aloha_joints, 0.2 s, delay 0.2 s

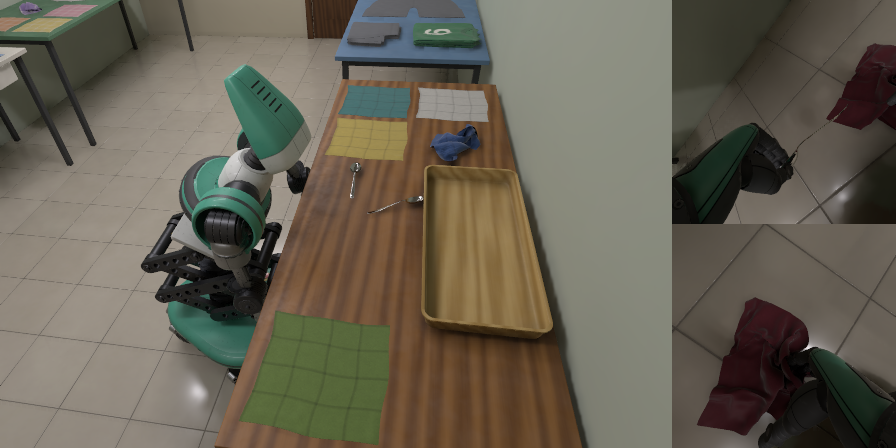R joints 29 -1 -5 27 10 -15 88, 334 -146 58, 15 67 -73, 8 -74 -66, 96, tips 15 -12 123, 21 106 124, 4 106 125, -12 107 121, -28 102 103. L joints 44 32 -81 86 -1 -56 74, 355 105 201, -30 13 -95, -94 11 31, 0, tips 16 -43 123, 18 -56 125, 3 -54 125, -12 -56 121, -28 -52 109. Torso joints 5. Base. Camera 610 -1084 1680, -13 74 -66, 99 15 -3
[0.775, 0.562, -1.419, 1.508, -0.025, -0.974, 1.286, 0.00, 0.016, -0.043, 0.123, 0.018, -0.056, 0.125, 0.003, -0.054, 0.125, -0.012, -0.056, 0.121, -0.028, -0.052, 0.109, 0.498, -0.017, -0.093, 0.476, 0.179, -0.265, 1.528, 1.00, 0.015, -0.012, 0.123, 0.021, 0.106, 0.124, 0.004, 0.106, 0.125, -0.012, 0.107, 0.121, -0.028, 0.102, 0.103, 0.005, 0.000, 0.000, 0.000]

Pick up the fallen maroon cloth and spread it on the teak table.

[0.775, 0.564, -1.419, 1.510, -0.026, -0.974, 1.287, 0.00, 0.013, -0.062, 0.114, 0.019, -0.040, 0.118, 0.004, -0.050, 0.123, -0.011, -0.054, 0.120, -0.028, -0.052, 0.109, 0.463, 0.028, -0.121, 0.524, 0.292, -0.277, 1.457, 1.00, 0.015, -0.012, 0.123, 0.021, 0.106, 0.124, 0.004, 0.106, 0.125, -0.012, 0.107, 0.121, -0.028, 0.105, 0.102, 0.005, 0.005, 0.017, -0.001]
